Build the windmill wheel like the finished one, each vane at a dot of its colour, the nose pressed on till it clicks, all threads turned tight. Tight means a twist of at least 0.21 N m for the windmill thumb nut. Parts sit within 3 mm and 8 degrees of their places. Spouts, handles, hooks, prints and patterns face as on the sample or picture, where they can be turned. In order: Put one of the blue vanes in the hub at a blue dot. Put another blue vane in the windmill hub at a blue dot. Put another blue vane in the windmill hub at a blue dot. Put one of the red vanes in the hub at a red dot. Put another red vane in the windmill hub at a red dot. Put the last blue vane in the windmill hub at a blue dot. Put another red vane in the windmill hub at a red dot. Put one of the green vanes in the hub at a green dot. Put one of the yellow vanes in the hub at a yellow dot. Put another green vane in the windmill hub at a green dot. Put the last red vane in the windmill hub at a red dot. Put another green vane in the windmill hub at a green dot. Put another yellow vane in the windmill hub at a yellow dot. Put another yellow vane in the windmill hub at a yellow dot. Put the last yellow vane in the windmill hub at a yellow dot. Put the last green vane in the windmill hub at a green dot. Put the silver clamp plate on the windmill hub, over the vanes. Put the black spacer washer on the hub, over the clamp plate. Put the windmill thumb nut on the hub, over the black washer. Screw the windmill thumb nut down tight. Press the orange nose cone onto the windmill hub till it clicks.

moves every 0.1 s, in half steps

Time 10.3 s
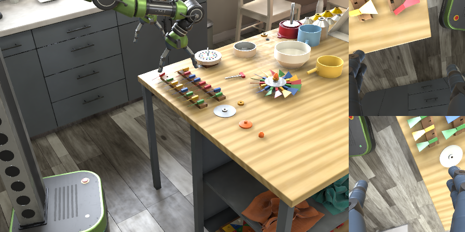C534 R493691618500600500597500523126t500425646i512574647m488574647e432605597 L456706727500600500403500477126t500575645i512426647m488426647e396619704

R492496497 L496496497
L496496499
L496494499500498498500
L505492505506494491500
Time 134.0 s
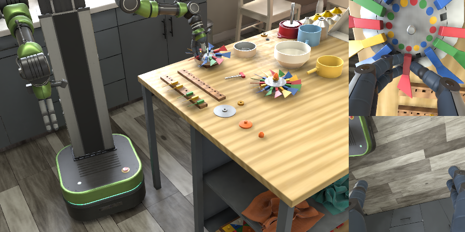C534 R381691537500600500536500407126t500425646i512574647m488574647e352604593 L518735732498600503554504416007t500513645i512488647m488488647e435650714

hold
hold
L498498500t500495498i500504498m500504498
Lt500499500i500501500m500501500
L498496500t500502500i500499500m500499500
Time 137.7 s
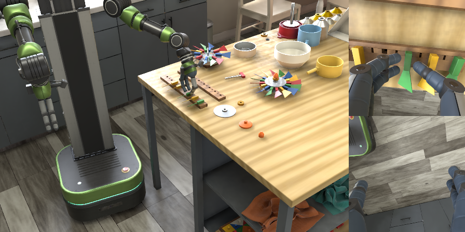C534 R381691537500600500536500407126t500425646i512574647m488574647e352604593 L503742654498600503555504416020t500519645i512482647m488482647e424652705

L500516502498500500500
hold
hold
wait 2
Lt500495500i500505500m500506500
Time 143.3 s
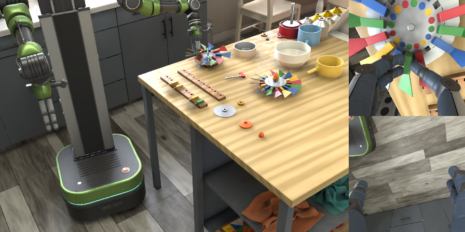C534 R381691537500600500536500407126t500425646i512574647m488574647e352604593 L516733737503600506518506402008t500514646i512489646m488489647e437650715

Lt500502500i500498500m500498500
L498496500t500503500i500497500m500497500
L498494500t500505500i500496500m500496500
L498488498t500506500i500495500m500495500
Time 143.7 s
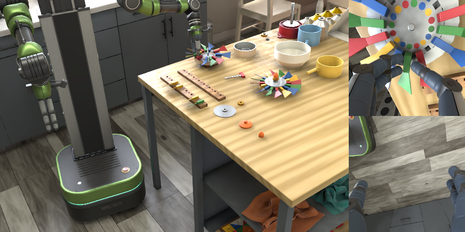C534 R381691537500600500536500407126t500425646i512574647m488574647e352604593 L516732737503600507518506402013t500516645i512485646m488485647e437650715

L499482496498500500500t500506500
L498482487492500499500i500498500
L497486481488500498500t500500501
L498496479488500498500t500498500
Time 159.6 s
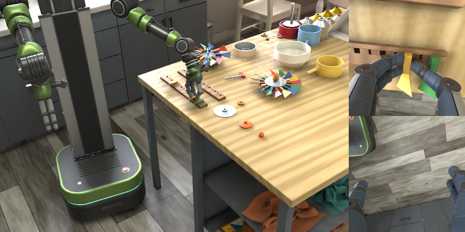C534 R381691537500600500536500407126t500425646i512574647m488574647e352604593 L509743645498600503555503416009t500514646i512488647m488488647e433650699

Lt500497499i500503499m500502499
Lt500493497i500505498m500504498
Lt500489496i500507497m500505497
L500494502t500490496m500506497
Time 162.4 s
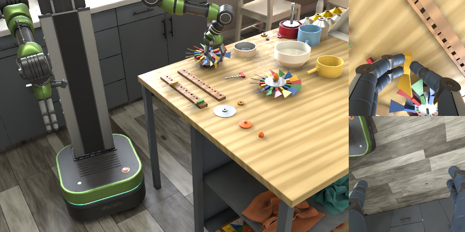C534 R381691537500600500536500407126t500425646i512574647m488574647e352604593 L538724693511599495406512531007t500513645i512489647m488489646e466639701

L514498568508596499500
L512496569508596501500
L510496569508596501500
L508498570508596501500
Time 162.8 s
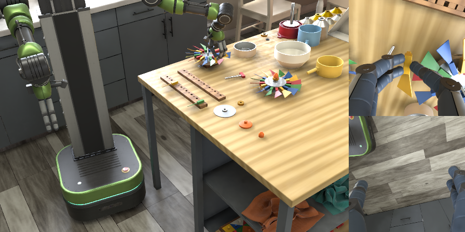C534 R381691537500600500536500407126t500425646i512574647m488574647e352604593 L540723705507600494439509578007t500513645i512489647m488489646e465640703

L506498570508596501500
L504498570508596503500
L502498569508596503500
L502498569505596505500
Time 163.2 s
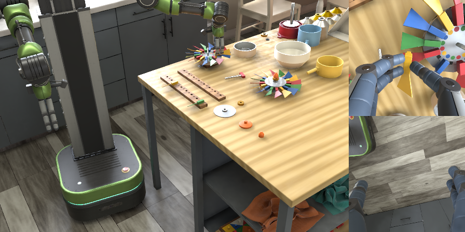C534 R381691537500600500536500407126t500425646i512574647m488574647e352604593 L542723717501600495492505600007t500513645i512489647m488489646e459643706

L502498569505594505500
L501498565505586505500
L500500555504576503500
L497514540502554502500
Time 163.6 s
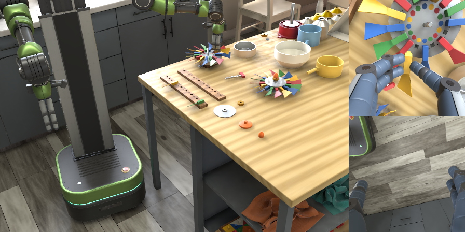C534 R381691537500600500536500407126t500425646i512574647m488574647e352604593 L542724728496600498543503590007t500513645i512489647m488489646e453646709

L497528526502534502500
L496536511
L497534506500506500500
L498522502
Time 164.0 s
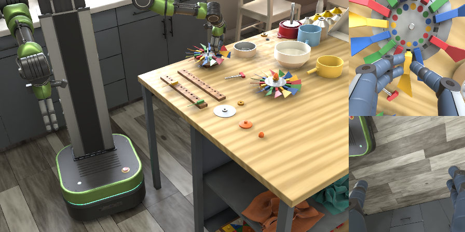C534 R381691537500600500536500407126t500425646i512574647m488574647e352604593 L542729731494600500556504583007t500513645i512489647m488489646e454646710

hold
hold
hold
L498498500
L498502498
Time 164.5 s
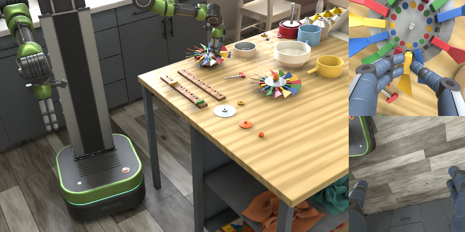C534 R381691537500600500536500407126t500425646i512574647m488574647e352604593 L542731731494600499556504583007t500513645i512489647m488489646e454645710

hold
L498504500
L498504502
L496506501i500509496m500507497
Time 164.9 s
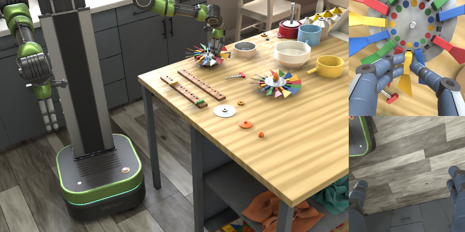C534 R381691537500600500536500407126t500425646i512574647m488574647e352604593 L542732731495600499556504583007t500513645i512489647m488489646e454645710

L496504501
L498504502
hold
hold
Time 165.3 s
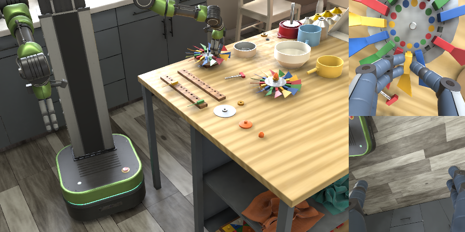C534 R381691537500600500536500407126t500425646i512574647m488574647e352604593 L542733731495600499556504583007t500513645i512489646m488489646e455645710

hold
Lt500493498i500506498m500505498
L496500499t500498499i500502499m500502499
Lt500501500i500499500m500499500
L496498501t500502500i500498500m500498500
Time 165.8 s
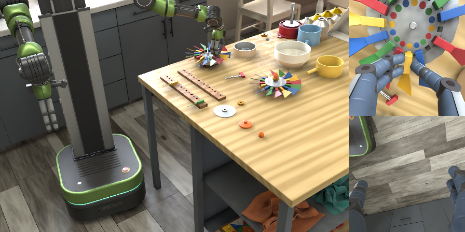C534 R381691537500600500536500407126t500425646i512574647m488574647e352604593 L542733731495600499556504583009t500514645i512489646m488488647e455645710

L498496502t500503500i500497500m500497500
L498492502t500504500i500496500m500496500
L500486502
L501482506502500498500t500503500
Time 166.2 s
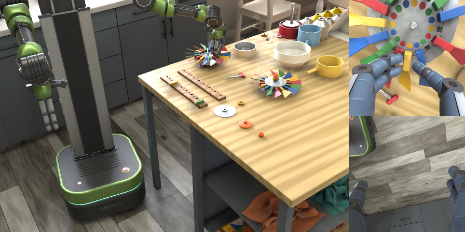C534 R381691537500600500536500407126t500425646i512574647m488574647e352604593 L542732731494600499556504583016t500518645i512485646m488484647e454645710

L508482512505500497500t500501500i500497500m500498500
L513486519505502495500
L515494519505502493500
L509504516
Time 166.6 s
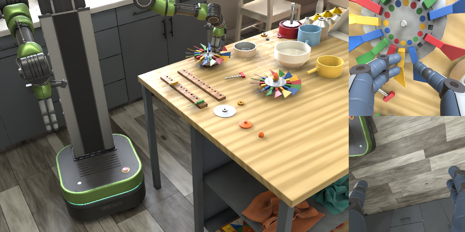C534 R381691537500600500536500407126t500425646i512574647m488574647e352604593 L544730734497600502557500582020t500519645i512482646m488482647e455645711

L505510509503500496500
L499512504
L498510502
hold
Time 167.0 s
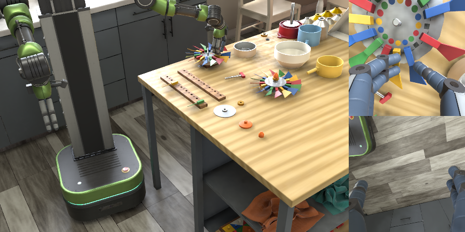C534 R381691537500600500536500407126t500425646i512574647m488574647e352604593 L545732735498600503557498582020t500519645i512482646m488482647e456645711

L498494500
L498484500
L496478499500498500500
L492478497500496500500
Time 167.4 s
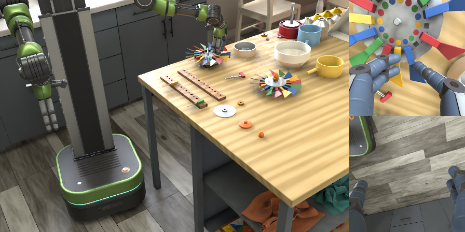C534 R381691537500600500536500407126t500425646i512574647m488574647e352604593 L545730734498600504557498582020t500519645i512482646m488482647e455645711

L488484486500490500500
L481492472498482500500
L473496457498470502500
L463498445496462501500
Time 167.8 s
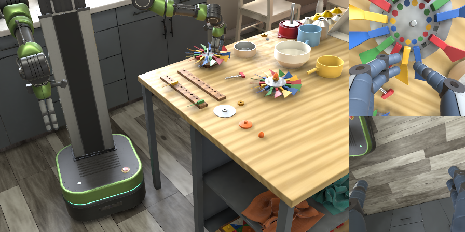C534 R381691537500600500536500407126t500425646i512574647m488574647e352604593 L543729730498600503548499588020t500519645i512482646m488482647e453646709

L456498437496458501500
L450498436496458499500
L446498436496456499500
L440498437496456499500
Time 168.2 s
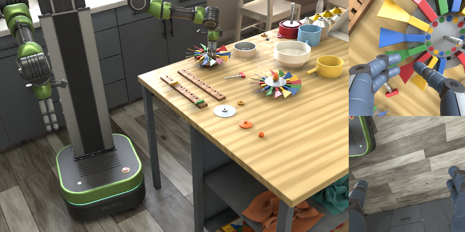C534 R381691537500600500536500407126t500425646i512574647m488574647e352604593 L535729719498600500525501597020t500519645i512482646m488482647e449647706

L434498436496456499500
L428498434496456501500
L420498435496456501500
L412500436496456499500
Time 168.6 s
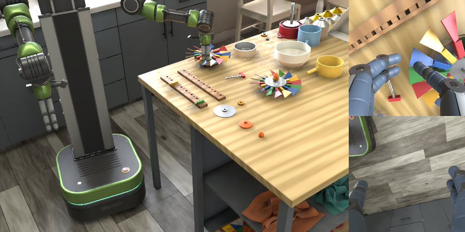C534 R381691537500600500536500407126t500425646i512574647m488574647e352604593 L523729707499600497498503600020t500519645i512482646m488482647e442649704

L406500435496456499500
L400498435496456499500
L394498434494456499500
L390498434494458499500
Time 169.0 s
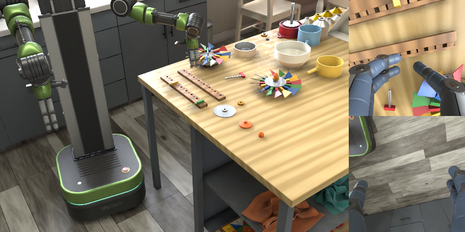C534 R381691537500600500536500407126t500425646i512574647m488574647e352604593 L506729695501600495471505596020t500519645i512482646m488482647e430651704

L391500438496460499500
L396504443496462499500
L417522455496470499500
L441542467496478499500
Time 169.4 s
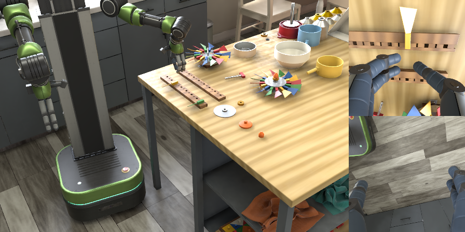C534 R381691537500600500536500407126t500425646i512574647m488574647e352604593 L489730685504600494450507587020t500519645i512482646m488482647e419652708

L469548482498488500500
L485544493
L496526499
L498512502
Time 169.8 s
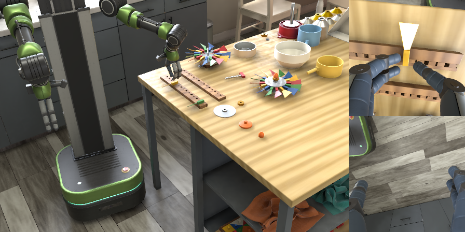C534 R381691537500600500536500407126t500425646i512574647m488574647e352604593 L485737682504600494446507584020t500519645i512482646m488482647e419652708

hold
hold
hold
L500506500
L502514498
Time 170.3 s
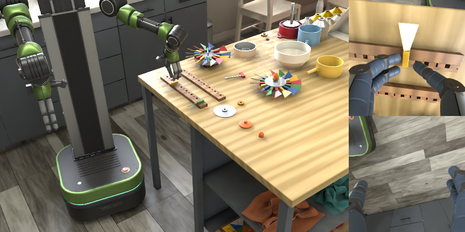C534 R381691537500600500536500407126t500425646i512574647m488574647e352604593 L485738683504600494446507584020t500519645i512482646m488482647e419652708

L503522496
L500524498
L500522500
L498516502
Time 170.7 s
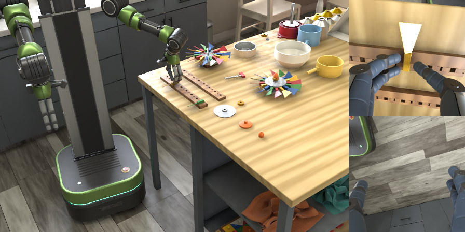C534 R381691537500600500536500407126t500425646i512574647m488574647e352604593 L485742682504600494446507584020t500519645i512482646m488482647e421652707

L498510502
hold
hold
hold
Lt500496500i500504500m500504500
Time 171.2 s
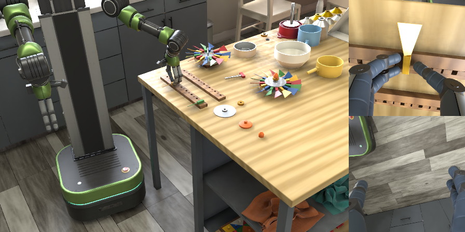C534 R381691537500600500536500407126t500425646i512574647m488574647e352604593 L485743682504600494446508584020t500519645i512482646m488482647e422652706

Lt500495500i500505500m500505500
Lm500505500
Lt500495500i500505500m500505500
Lt500495500i500505500m500505500
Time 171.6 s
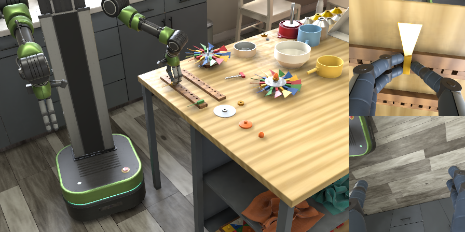C534 R381691537500600500536500407126t500425646i512574647m488574647e352604593 L485743682504600494446508584010t500514646i512487647m488487647e422652706

Lt500499500i500501500m500501500
Lt500497498i500503498m500503498
Lt500493496i500505497m500506497
L500498502t500490496i500507497m500508497
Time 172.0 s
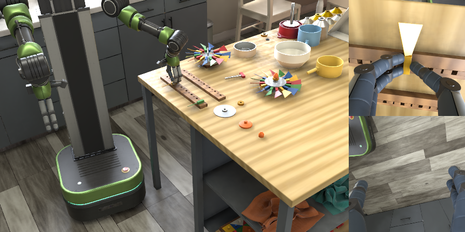C534 R381691537500600500536500407126t500425646i512574647m488574647e352604593 L485743682504600494446507584008t500513645i512488646m488488646e422652706

L500494500
L500488500501500496500t500492497
L496470501501500482500
L493450503502500464500
